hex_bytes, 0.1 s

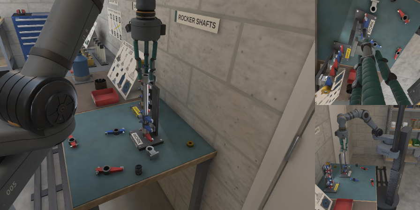R -36 289 705, 0 100 0, -2 0 -100, 33. Base. Camera 608, 2 51 86, 100 -3 0

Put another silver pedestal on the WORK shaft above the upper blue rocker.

8017FC842800800800CCC800800800
